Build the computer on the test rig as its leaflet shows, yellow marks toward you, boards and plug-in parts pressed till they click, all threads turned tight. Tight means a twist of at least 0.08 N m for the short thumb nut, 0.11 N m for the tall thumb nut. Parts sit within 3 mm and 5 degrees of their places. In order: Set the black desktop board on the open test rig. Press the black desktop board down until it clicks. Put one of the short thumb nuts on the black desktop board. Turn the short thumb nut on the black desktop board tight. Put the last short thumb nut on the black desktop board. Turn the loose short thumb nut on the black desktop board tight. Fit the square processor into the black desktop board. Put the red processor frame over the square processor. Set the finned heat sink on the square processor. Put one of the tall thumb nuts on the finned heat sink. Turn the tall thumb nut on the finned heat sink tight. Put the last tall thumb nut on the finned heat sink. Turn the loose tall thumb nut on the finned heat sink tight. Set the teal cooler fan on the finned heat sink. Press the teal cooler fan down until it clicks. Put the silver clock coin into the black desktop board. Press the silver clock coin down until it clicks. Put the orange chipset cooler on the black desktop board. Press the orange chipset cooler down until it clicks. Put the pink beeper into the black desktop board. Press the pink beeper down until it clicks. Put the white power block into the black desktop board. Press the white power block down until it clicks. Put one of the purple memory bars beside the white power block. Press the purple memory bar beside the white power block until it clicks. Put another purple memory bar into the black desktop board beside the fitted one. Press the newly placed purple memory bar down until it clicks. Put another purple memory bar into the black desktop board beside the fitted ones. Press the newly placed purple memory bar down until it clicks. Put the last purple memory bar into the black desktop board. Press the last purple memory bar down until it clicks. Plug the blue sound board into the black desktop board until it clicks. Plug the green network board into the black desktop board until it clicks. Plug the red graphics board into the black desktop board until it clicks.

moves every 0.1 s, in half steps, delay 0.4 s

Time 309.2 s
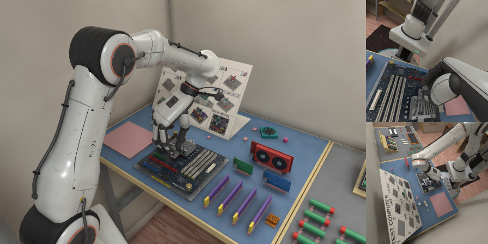C534 R484654432499600499416499445010t521550676i535580678m507583678r486560579l469559572e460551374

R500498500498392498500
R498498498498392500500t500501500
R498498498498394500500i500499499r501500500l499500500
R498496500498392498500i500499500
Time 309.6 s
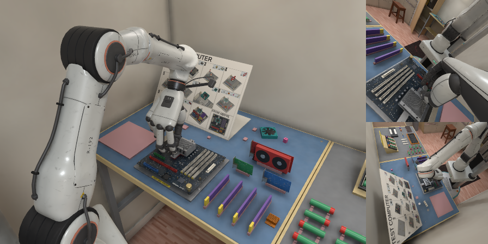C534 R484654433499600501474501403015t520547676i535583678m507585678r486560579l469559572e452550377

R498496498500394498500
R498498498500392498500
R498498498500392498500r499500500l501500500
R497500497500402498500
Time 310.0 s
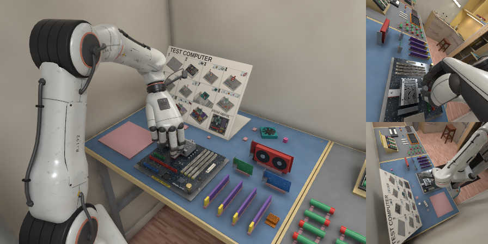C534 R484654433499600500552500414014t520548676i534582677m507585678r486560579l468559572e442544368

R497500495500438498500
Rt500501499
R500500498502496500500
hold
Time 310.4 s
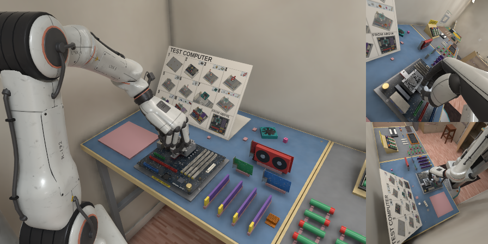C534 R484654433499600499595501468014t520548676i534582677m507585678r486560579l468559572e438538353

Ri501500500
Rt501496501i500500501m502497500r500497514l502496513
Ri500498501m502495500
R500498498500504500500i499497501m501495500
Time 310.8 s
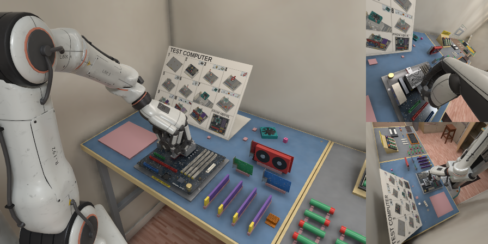C534 R484654432499600500599501486014t520548675i534582677m507585678r486560580l468559572e436537345

R500500498500510500500t501504499i499499499m500497498l500500502
R500500500500522500500t502516496i498495497m499493495r500501497l500501497
R500500500500556500500t503526491i498490495m499488493r500500496l501501496
R500500500500590500500t503526491i498488495m499486493r500500496
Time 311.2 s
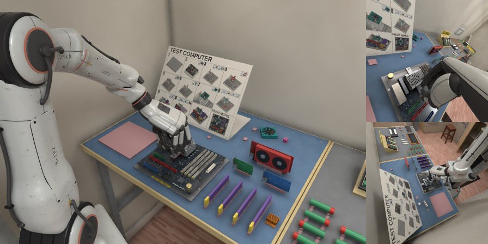C534 R484654432500600500599500484015t521545676i534580678m509583679r486557593l470555585e436537345

R502500500498604502500t504525491r500500496l501501496
R502498498498608502500r500500496
R502500498500608502500t508524491m499485493r500501496l501501497
R501500496500608502500t509525491i497490496m499483493r500501496l500501497
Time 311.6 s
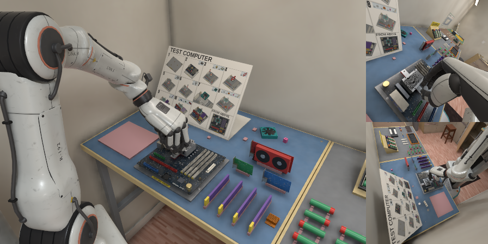C534 R484654433500600501585500447008t519551675i534578676m508582677r486557590l470556581e438539356

R501500496500608502500
R501500496502608502500i497490497r500501496l500501497
R499500496502606502500t512525491m500482492l500501497
R498500498502606502500
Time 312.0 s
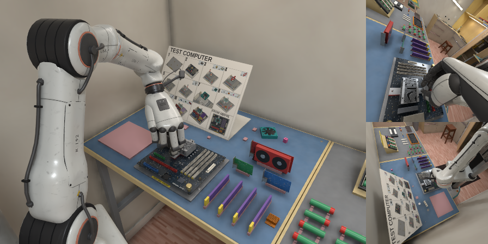C534 R484654433501600500519500402007t516552674i534577676m508583677r486558585l470557577e446547374

R498500500503608503500t514525491r499502498l500501498
R498500500504600501500
R498500500504564501500
Rt517525491i497491496m498480491r500501499
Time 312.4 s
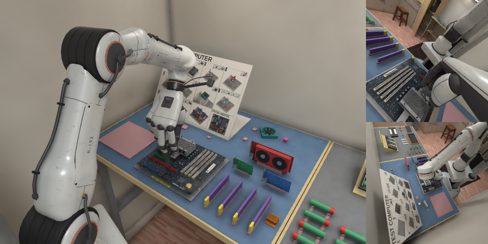C534 R485654432501600498442499419006t514552674i533576676m509584678r486559581l469559573e457552378

hold
Rt519525491
hold
hold
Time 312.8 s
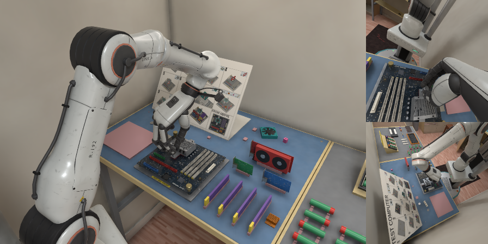C534 R485654432499600498411499455006t513552674i533575676m509584678r486561579l469560572e461550373

R497500503t520526491
Rt511514496i498495498m500489495
R497500503502498498500t498502500i500499500m500499500
R497500505502492498500t489498499i500501500m500501500
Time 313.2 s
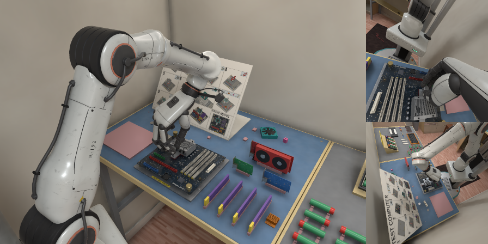C534 R485654432499600499411499455006t514552674i533575676m508584678r486561579l469560572e461550373

R497498505502480500500t489497499i500502500m500501500
R497498503502458500500t494498499i500502500m500501500
R495496503502426498500i500501500m500501500
R496496501500404498500i499500499
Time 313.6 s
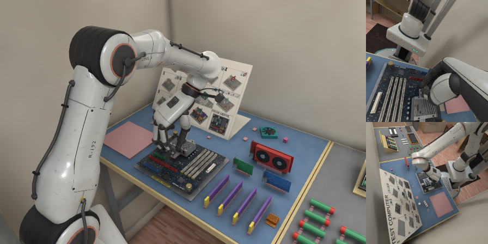C534 R485654432500600499412499453009t520551675i534576677m508586679r486561579l469560572e460550373

R498498502500394498500t500501500i499499499
R498498502498394498500
R498496500498392498500i499496499
R500496500498392498500i499495498
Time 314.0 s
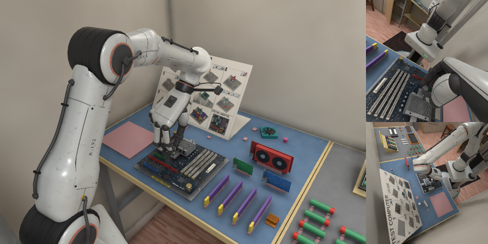C534 R484654433499600500444500417013t514549674i534581677m508587679r486561579l469560572e456551377

R500498500500392498500i499495498
R498498500500394498500i499495498
R497498497500394498500
R497500497498414498500r501500500l499500500
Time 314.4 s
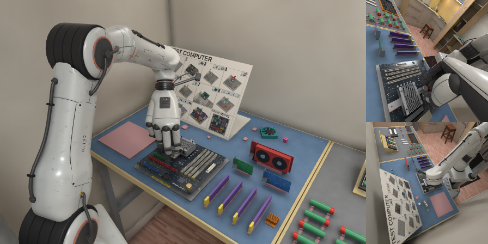C534 R484654433499600500520500402013t514550674i534581677m508587679r486561579l469560572e446547374

R497500497500452498500
hold
R498498498500496498500t500502499r499500500l501500500
hold
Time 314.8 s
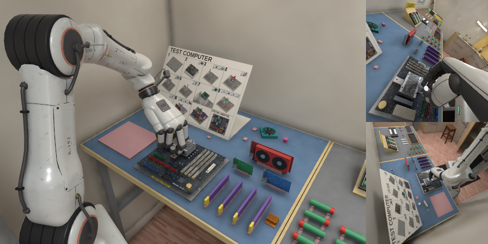C534 R484654432499600500580501440013t514549675i534579676m508587679r486561579l468560572e439540359

hold
Rt499502499i499496499
hold
Rt506496502i499502501m501497499r500498506l501497506
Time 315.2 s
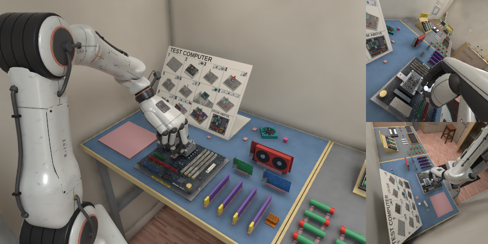C534 R484654433500600500584500445013t514549674i534579676m508587679r486561579l468560572e438539357

Rt508495502i500504501m501493499r500496515l502496513
R500500498500502500500i500505501
R500500498500508500500t502500500i500501500m500499499
R500500500500516500500t502513497i499494499m499495497r500501499l500500499
R500500500500544500500t502524493i498488496m499489494r500500496l501500496
R502500498500580500500t503527490i498487495m499486493r500500496
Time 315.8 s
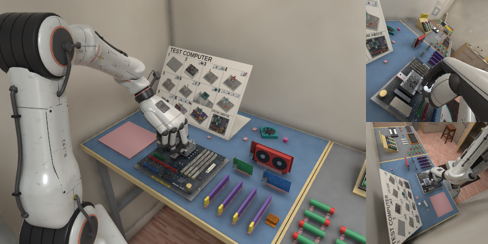C534 R484654432500600500584500445016t520545676i533583677m509584679r486557590l470556581e438540358

R502500498500600502500t503525491r500500496l501501496
R502498498500608502500t506525491i498489496m499485493r500500496l501501496
R501498496500608502500r500500496
R499500496502604502500t512525491m498482492r500501496l500501497
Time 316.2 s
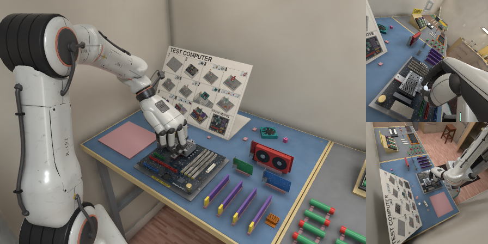C534 R484654432500600500573500431010t521550675i533581677m509583677r486557591l470556582e440541362

R499500496502606502500t515521493i498494498m498483493r500501496l500501497
R497498497502606502500t518523492i498494498m499481492r499501496l500501497
R495498497502608502500t517524492i498496499m500480491r499501497l500501497
R494498499504606501500i499498499m499478490r499502498
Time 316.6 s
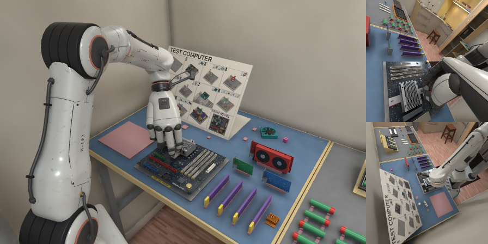C534 R485654433501600499493499400006t512553674i533576675m509585678r486557586l471557577e451550377

R494498501504574501500t506522491i499500500m498477489r500502498l500501498
R493498505506532501500t502520492m498476489l500501499
Rt500520492i499494498m498476489r500502499
Rt498522491i499495498m498480492
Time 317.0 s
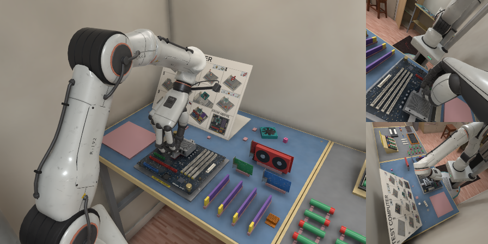C534 R485655432500600498424499435002t525555674i532570674m510587679r486558581l470558573e460551375

hold
hold
R494498509
R495498505t499512496i499497499m499489496
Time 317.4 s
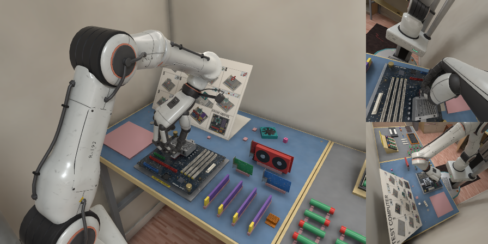C534 R485654431500600499410499455001t526556674i532570674m510586679r486561580l469559572e461550372

R498500500t500499500i500499500m500499500
R500500498i500501500m500501500
Rt500499500i500502500m500501500
Rt500499500i500503500m500502500
Rt500498500i500503500m500502499
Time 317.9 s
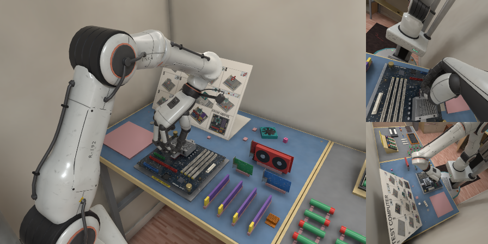C534 R485654431499600499410499455002t526555674i532571675m510587680r486561580l469559572e461550372

R498494500t500498500i500505500m500503499
R498482500
R498474500i500503500m500501500
R498474498
R501482496t498497501i501506502m499498500r500498506l500499502
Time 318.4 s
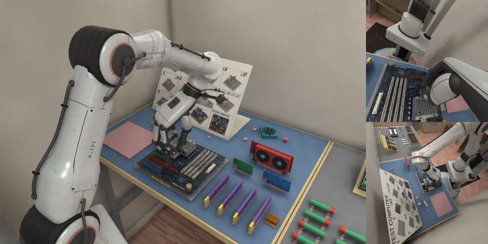C534 R485654431499600500410499456010t526552675i532575675m510591679r486561580l469559572e461550372

Rt497495501i501508502m499497499r500498505l501497508
R500498498t497495501i501507502m499497499r500496506l501498505
Rt498496501i500504502r500498507l501497505
Ri500503501r500499506l501498504
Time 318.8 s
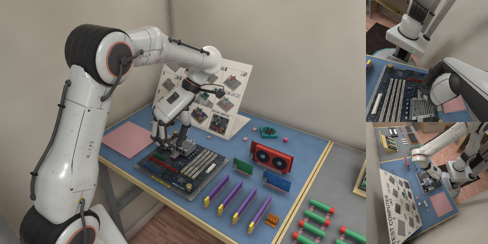C534 R485649432500600500411500455013t525551675i533579675m510592679r486560581l469559573e460549370

R498488498500498500500t499498501i500503501r500501505
R498470498500496500500r500500503l501500503
R497462516500486500500t499499500i500501500r500500502
R495472544500468500500l500501502
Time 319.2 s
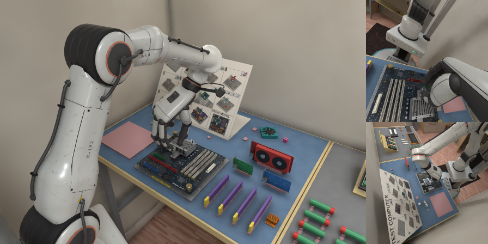C534 R485649432500600500411500455021t522545676i533587678m509589678r486557590l470555580e460549370

R492488566498450500500
R490502574498440500500
R490510572500436498500
R492514566500436498500
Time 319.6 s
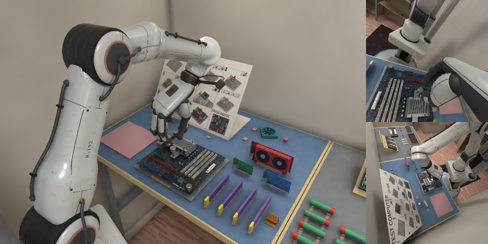C534 R485643436499600501417500444023t521544677i534589678m509589678r486557593l470555584e459550373

R491512559500436498500
R492512558500436498500
R492512558500436498500
R492512558500436498500
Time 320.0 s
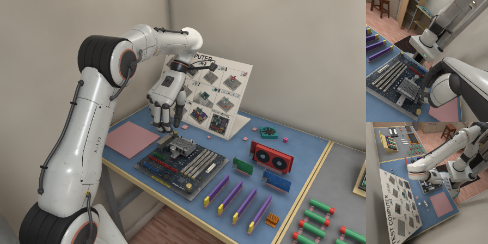C534 R483644451499600500451500413024t521544677i534589678m509589678r486557593l470556584e457560389

R493510558500436498500
R493510558502436498500
R493510562502436498500
R492510566502436498500
